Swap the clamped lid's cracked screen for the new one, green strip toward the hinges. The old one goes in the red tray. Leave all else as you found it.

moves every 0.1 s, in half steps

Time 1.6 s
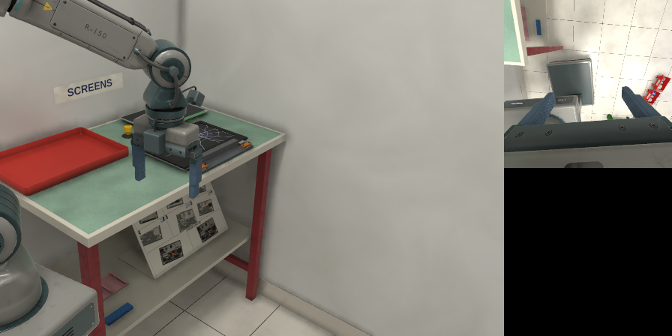C526 R466610446499600499590500456110e392518412

hold
B500500497
B499500488
B498500475
B497500461
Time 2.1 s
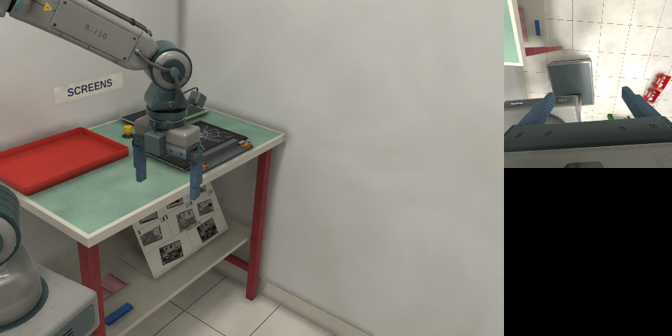C526 R467610444500600499588500453110e392518411

R502500498 B496500449
B495500439
B495500431
B495500425
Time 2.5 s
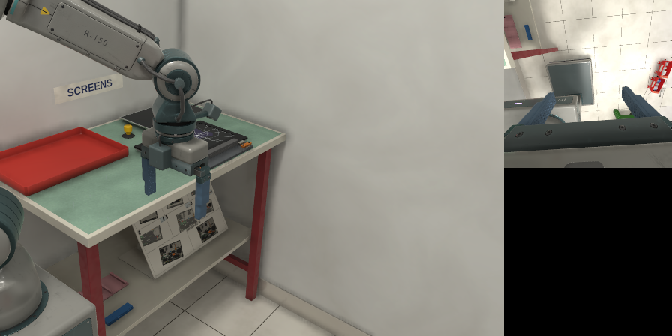C526 R473610429499600499580500440110e393518409

R500500500 B494500420
B494501417
B493501416
B494501418
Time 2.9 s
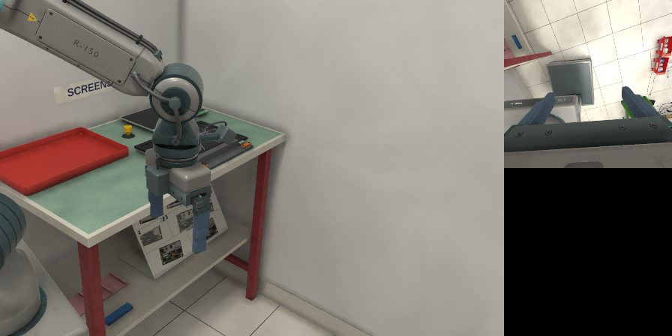C526 R476610407499600500564500423110e394518406

B494501422
B495500427
B495500435
B496500444
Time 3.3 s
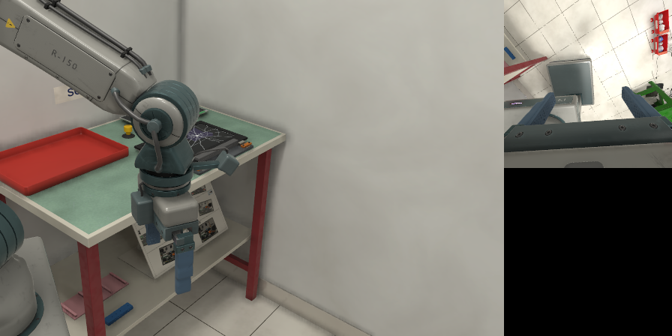C526 R474610387499600500546500411110e394518403

B496500455
B497500467
R500500502 B498500480
hold
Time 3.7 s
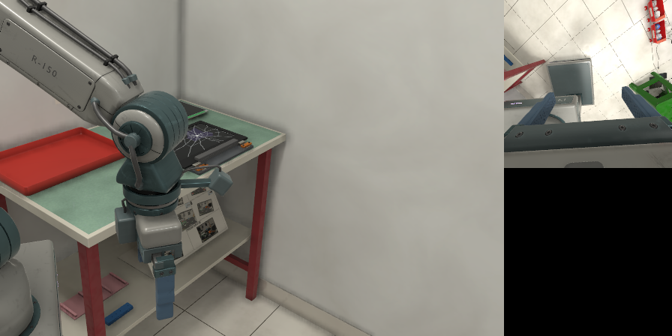C526 R471610377499600500537500407110e393518402

B504500500
B509500505
B516500508
B522500511
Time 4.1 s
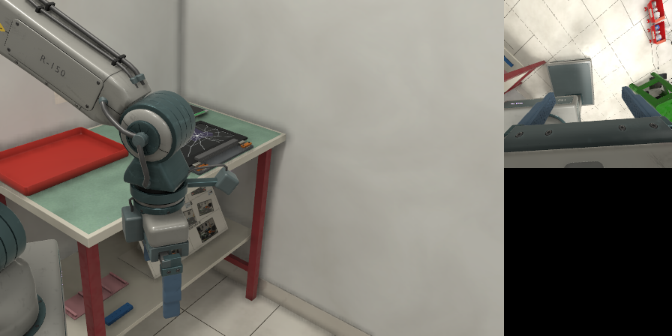C526 R474610379499600500538500407110e396518403

B528501513
B534501516
B539501517
B545501518
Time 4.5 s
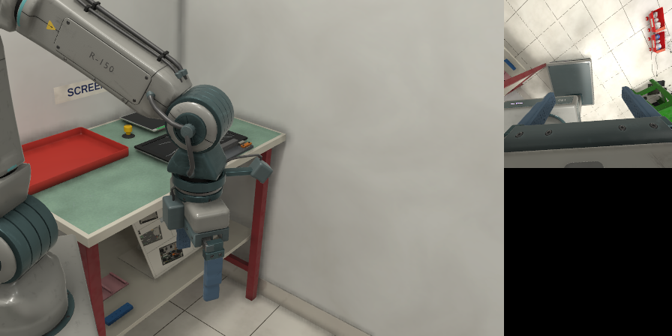C526 R487610388499600500542500409110e408518408

B550501521
R500500502 B555501524
B559501525
B563502527
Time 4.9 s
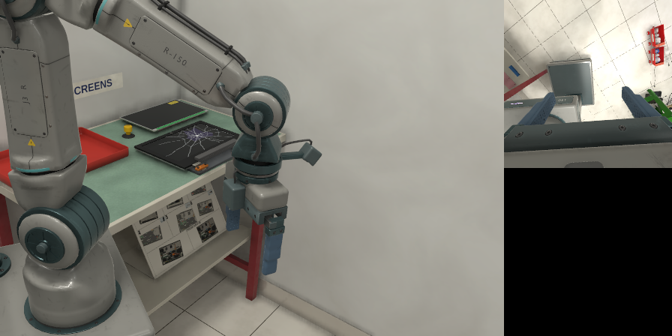C526 R507610403499600500547500412110e427518419

B566502530
B570502531
B573502530
B575502532
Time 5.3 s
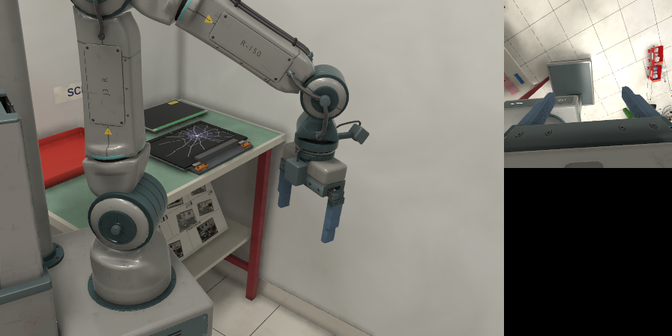C526 R532610425499600500555500416110e450518434

B576503533
B578503534
B579503534
B579503532
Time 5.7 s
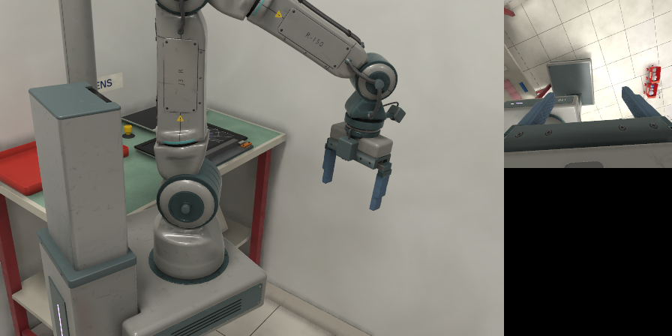C526 R557610453499600500563500422110e475518453

B578503533
B577503532
B576502532
B575502531
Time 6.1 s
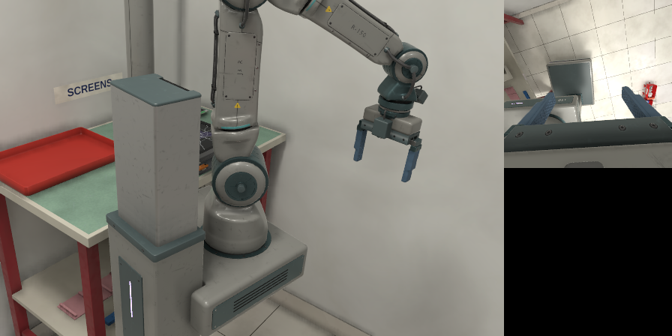C526 R580610482499600500570500428110e498518475

B573502531
B570502531
B566502529
B562502527
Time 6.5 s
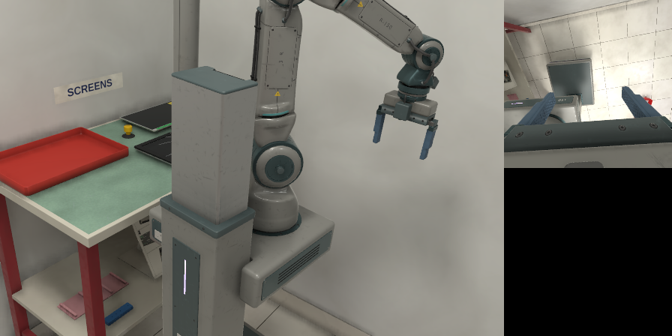C526 R598610511499600499576500435110e517518496

B558502525
B554502522
B549501520
B543501517
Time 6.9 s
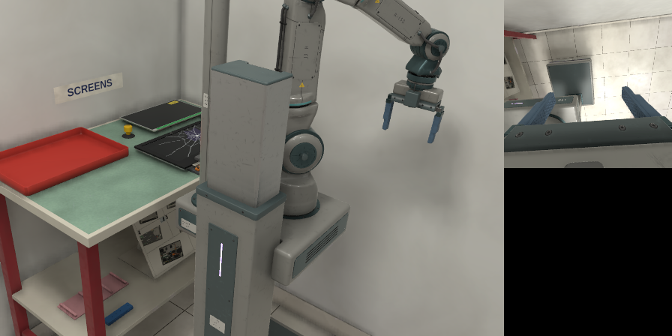C526 R610610535499600499580500440110e530518514

B538501515
B533501514
B527501511
B520501508
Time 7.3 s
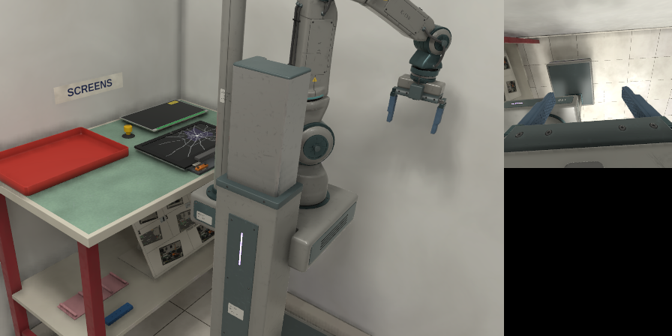C526 R616610549499600499583500444110e538518526

B514501505
B508501503
hold
hold
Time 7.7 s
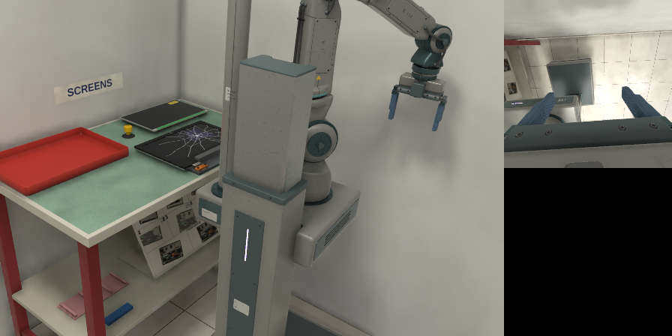C526 R618610553499600499583500444110e540518529

hold
hold
B500500500
B500500503
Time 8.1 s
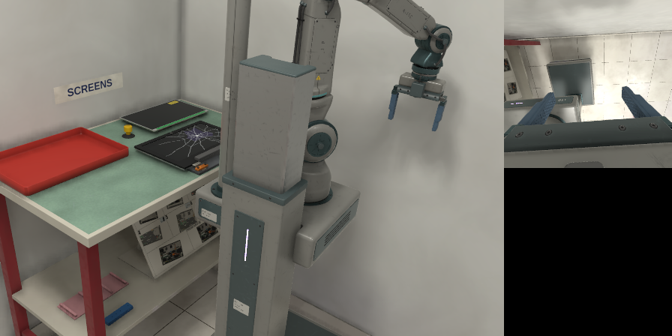C526 R618610553499600499583500444110e540518529

B500500511
B501500522
B501500533
B501500541
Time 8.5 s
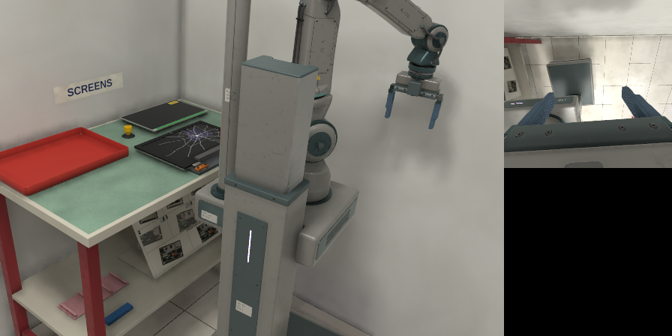C526 R616610557499600499586500448110e540518529

B501500549
R498500500 B501500557
R498500502 B502500564
B502500570
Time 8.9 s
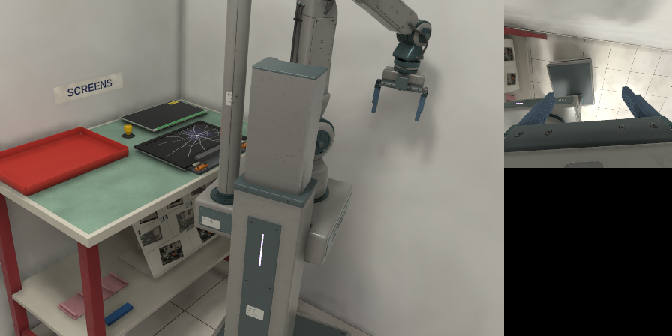C526 R609610570499600499593500462110e538518530

B502500575
B501500579
B501500583
B502500586
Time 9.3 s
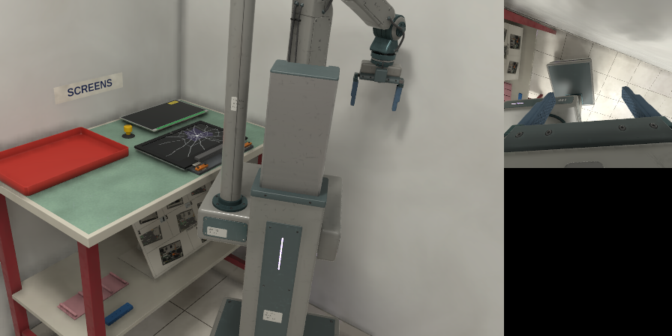C526 R597610585500600499599500483110e535518531

B502500588
R500500502 B502500588
B501500588
B502500586
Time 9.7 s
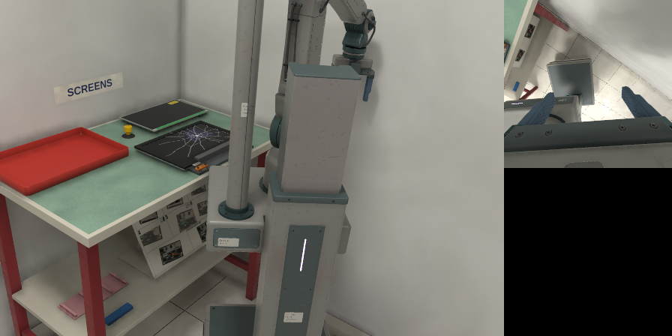C526 R578610599500600499600500508110e533518531

B502500583
B502500579
B501501574
B501501568
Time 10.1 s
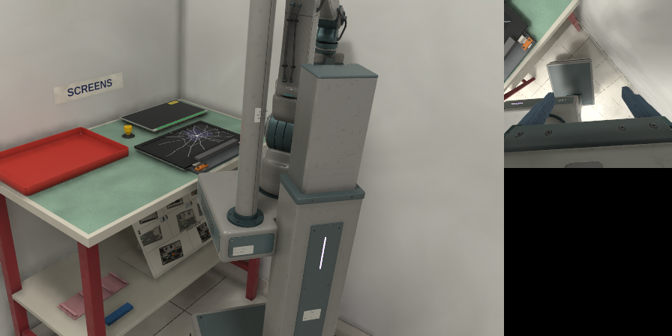C526 R559610608500600499595500530110e530518531

B501501561
B501501554
R502500500 B501501546
B501501538
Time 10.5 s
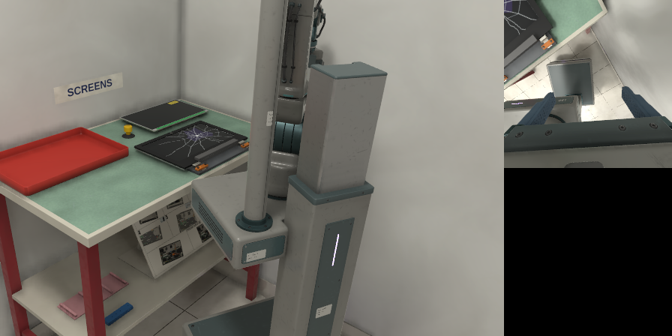C526 R545610611500600499589500545110e528518531

B500501528
B500501519
B500501509
R502500500
